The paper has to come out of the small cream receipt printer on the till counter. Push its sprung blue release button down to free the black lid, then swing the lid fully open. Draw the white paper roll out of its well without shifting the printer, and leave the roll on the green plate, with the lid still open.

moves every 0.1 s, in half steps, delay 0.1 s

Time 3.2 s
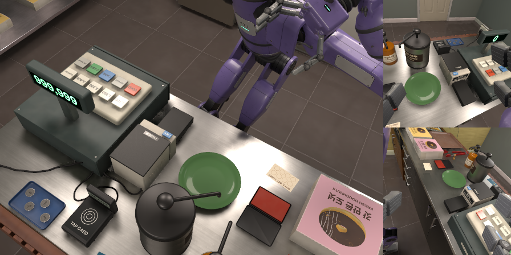C554 R497635493533549419409493458128e439674572 L556630404423549460440463571128e655661403

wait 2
L499502498
L496504495502500499500
L494508492503498500500e494506495
L490510490504498499500e489508489
L489514489506498498500e485506487
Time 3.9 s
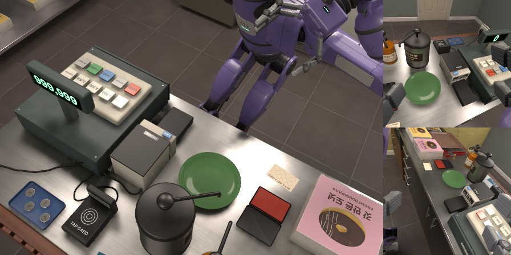C554 R497635493533549419409492458128e439674572 L555631403423549460439462570128e654662402

L486516485507498499500e485512487
L483518485507498499500e486512488
L479520483507498499500e480508488
L475526481508498497500e476510483
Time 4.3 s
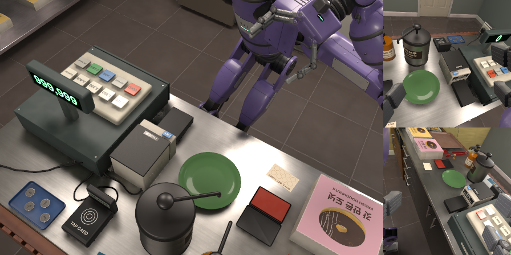C554 R497634493533549419409492459128e439674572 L552635400424552462438459567128e650664399

L472530481509498495500e472510481
L469530483509498495500e472508481
L466532483509496495500e466514476
L463534485509496495500e463512475
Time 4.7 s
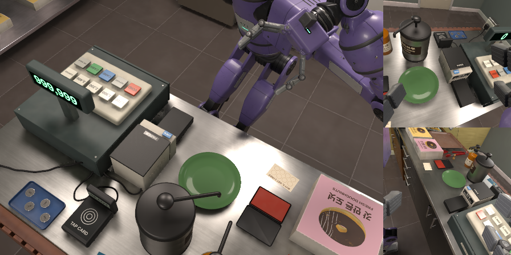C554 R497635493533549419409492459128e439674572 L544642395427558464435456562128e644667394

L459534486508498494500e463510475
L457536488507498492500e460508475
L455538492507498492500e456506476
L455540494505498491500e456504476
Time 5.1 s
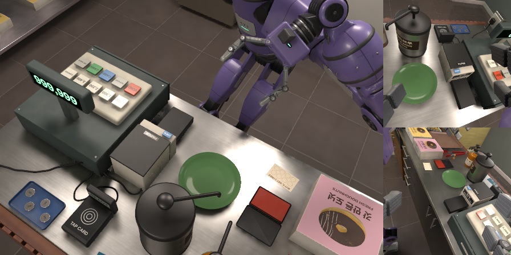C554 R497635493533549419409492459128e439674572 L535650393431564467431456558128e635668389

L454540496504498492500e456500479
L452538497503500490500e452502477
L453538501501500489500e450494478
L454538503501498489500e448492479
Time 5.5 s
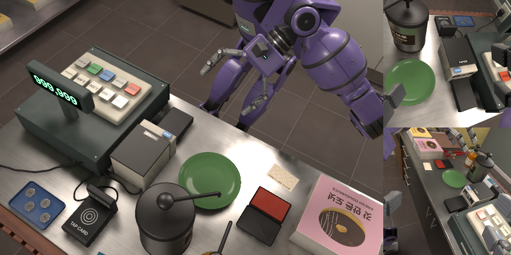C554 R497635493533549419409492459128e439674572 L526658392436570468428460557128e624666384

L455536504499498488500e451492480
L457536503496500488500
L460534504496498488500
L464532505494498489500e457480488
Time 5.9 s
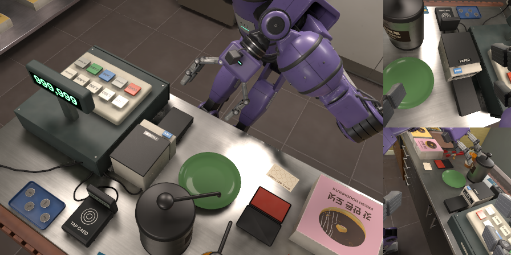C554 R497635493533549419409492459128e439674572 L516666393443575465423468556128e613664380

L467530506493498488500e460476488
L471528502491498489500e463476491
L474524502491498489500e465476491
L478522502490498490500e469474493
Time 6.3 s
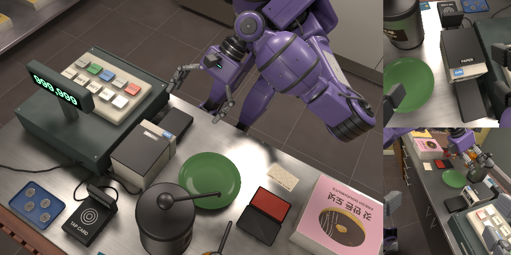C554 R497635493533549419409493459128e439674572 L509673393451577460420478556128e604658378

L482520499491498492500e472476497
L483518498491498492500e475476497
L485514497489498493500e476472498
L489514496489498493500e477474500
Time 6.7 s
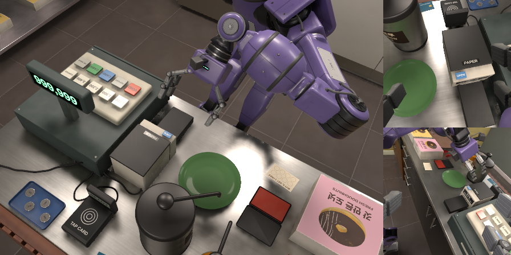C554 R497635493533549419409492458128e439674572 L504677393458577452417490555128e597653377

L492512496491498495500e484478499
L495508496491498495500e483478501
L496506495494498495500e486482501
L496506495495498496500
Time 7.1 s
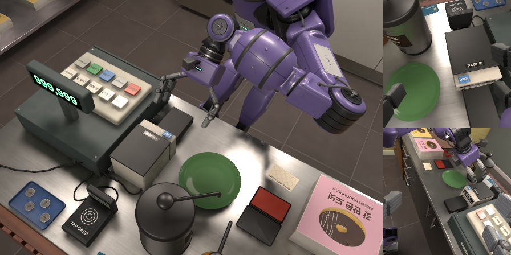C554 R497635493533549419409493458128e439674572 L503679392463575446416497554128e594648377

L496502495495498496500e492490499
L499502498e496486501
L500502500497500500500
L500502500
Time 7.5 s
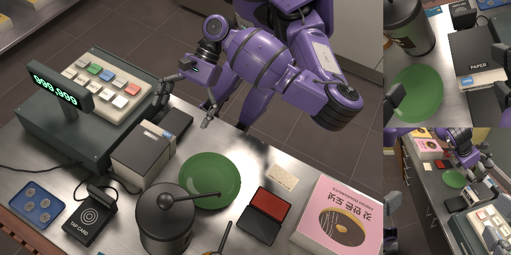C554 R497635493533549419409493458128e439674572 L502680391464574443416500553128e592646377

L499500498500500500500
hold
L500500500
L501500502500500500460
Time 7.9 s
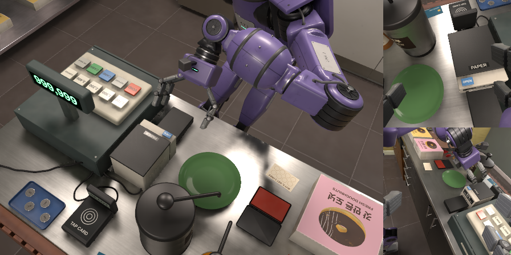C554 R497635493533549419409493458128e439674572 L502680391464574443416500554128e592646377

L500502500500500500460
L498508497500500500460
L496512495
L496514495500500500460
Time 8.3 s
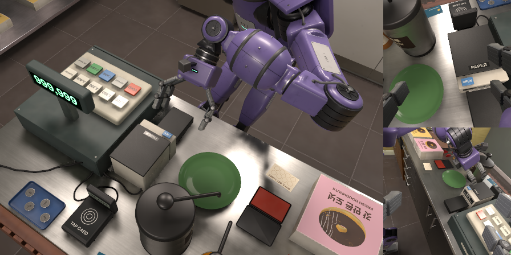C554 R497635493533549419409493458128e439674572 L502681391464574443415500553105e592647377

L496514495500500500460
L497514492500500500478
L497514492
L496514495
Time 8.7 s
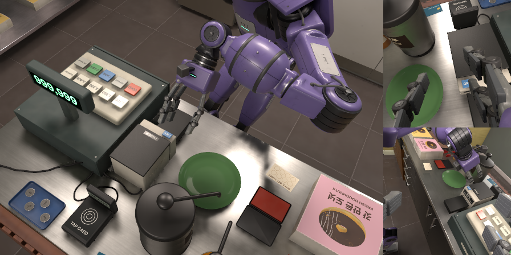C554 R497635493533549419409493458128e439674572 L501684389464574443415500553062e592649377

L496514495
L496514495
L496514495
L496514495
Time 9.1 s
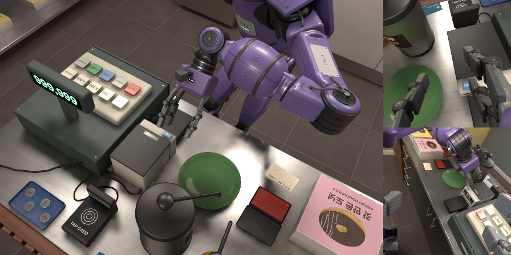C554 R497635493533549419409493458128e439674572 L500687388464574443415500553062e592651377

L496514495
L495512494
L495514494500498500500
L498518494
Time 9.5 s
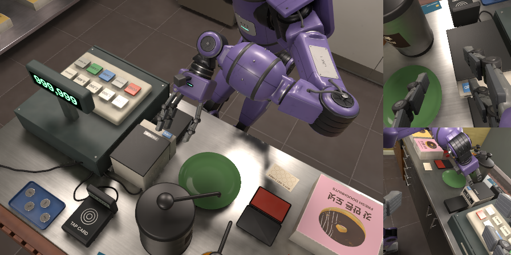C554 R497635493533549419409492458128e439674572 L499691387465574443415500553062e592653377

L499524496
L499528498
L499528498
L499526498
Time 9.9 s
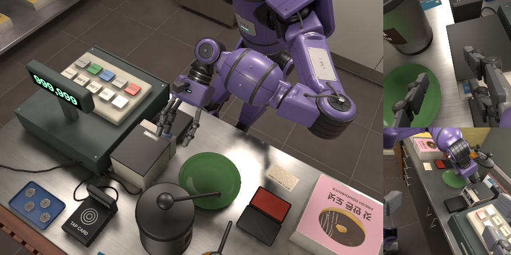C554 R497635493533549419409492458128e439674572 L499696387464574443415500553063e592655377

L502520499
hold
L502510499e497494500
L502502499
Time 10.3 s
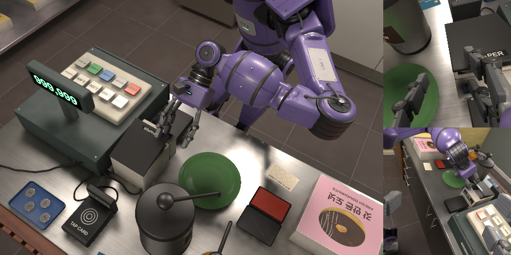C554 R497635493533549419409492458128e439674572 L499696387463574443415498553063e593655377

L503494498
L502490499
L502490499
hold
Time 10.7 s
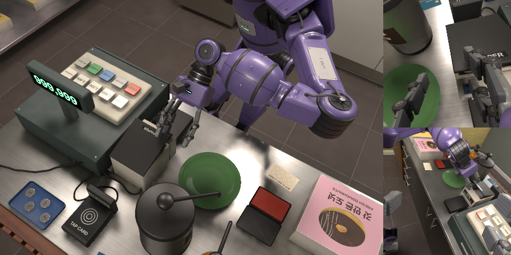C554 R497635493533549419409493458128e439674572 L499694386465575443415500553062e592654377

hold
hold
L496500501499504498500
L492498499496508495500
L484496499494512492500
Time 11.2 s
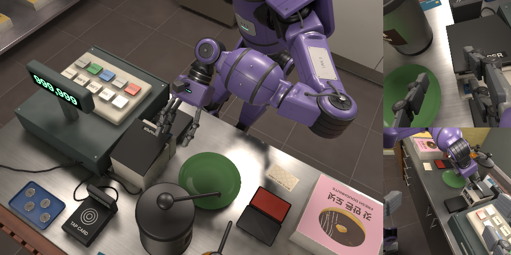C554 R497635493533549419409492458128e439674572 L498694386465574443417502555062e592654377

L480496500492516486500
L473496501489522483500
L467496500488526481500
L464496505489524483500
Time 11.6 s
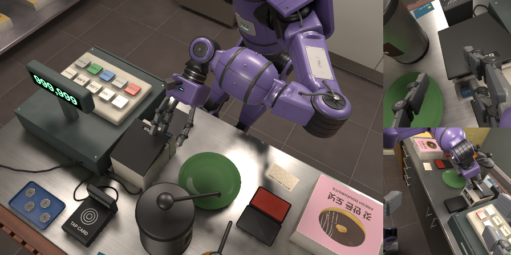C554 R497635493533549419409492458128e439674572 L493693386465574443427516567062e586653377

L461498508492518486500
L454498513494510492500
L453496514498504497500
L467480503
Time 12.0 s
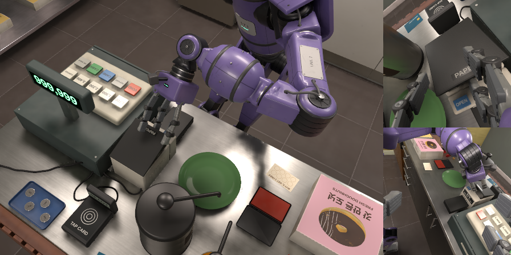C554 R497635493533549419409492459128e439674572 L483693389465574443435524572062e575654378

L481464489
L487448477501500502500e501468502
L484440470503500500500
L475436458
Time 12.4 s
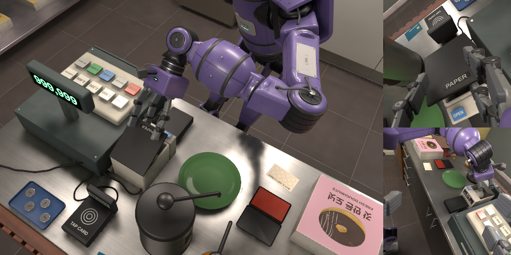C554 R497635493533549419409492459128e439674572 L480684386465575444435524572063e574648378

L467440452502500499500
L464446444502500499500
L461456437
L460472435500500500500
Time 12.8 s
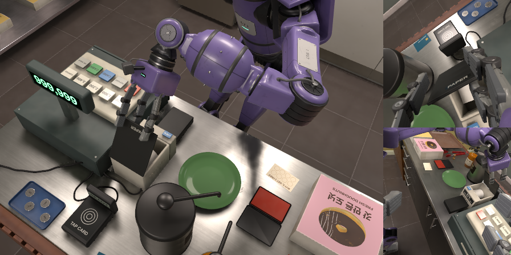C554 R497635493533549419409492459128e439674572 L472671373466576445435523573062e570644380

L460482435500500500500
L466494443
L473500455
L481504469
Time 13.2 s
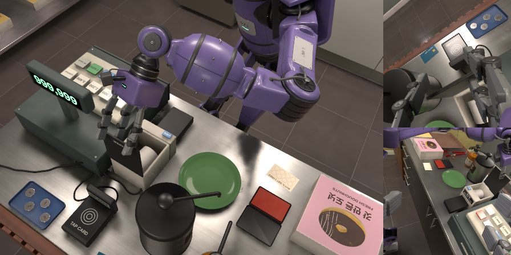C554 R497635493533549419409492459128e439674572 L464669360466577446435523573062e565644381

L487504480
L493504491
L499502498500500500500
L506498508
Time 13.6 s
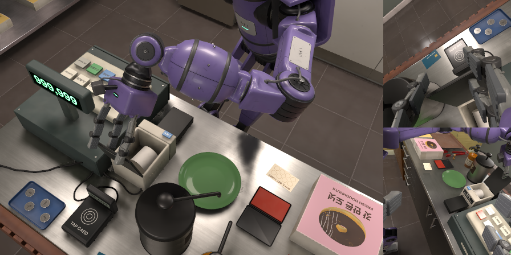C554 R497635493533549419409492459128e439674572 L462669358466577445435523573062e564644381

L513494520502500499500
L524490540506498498500
L532492554510496497500
L533516555518490494500
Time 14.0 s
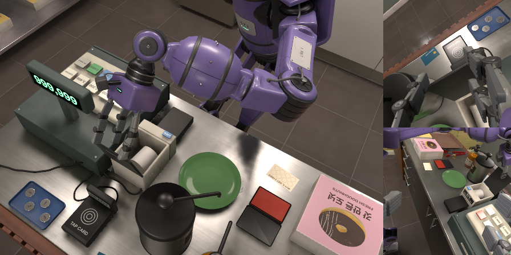C554 R497635493533549419409493458128e439674572 L467668366468579448435521573062e566643381

L529546551525484493500e497506500
L520566542528480493500
L516572533528478493500
L515572532531476494500
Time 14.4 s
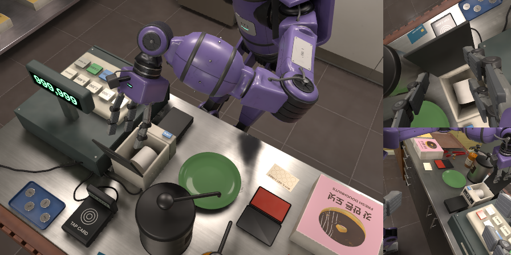C554 R497635493533549419409493458128e439674572 L472678374476588459427512567062e565647380

L513570530529478495500
L512564526525480496500
L510554520522484496500
L507536515515490496500
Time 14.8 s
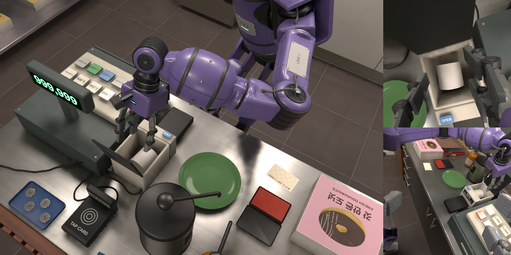C554 R497635493533549419409492459128e439674572 L474692380485595474417502556062e564654380

L503522510509494498500
L502510506
hold
hold
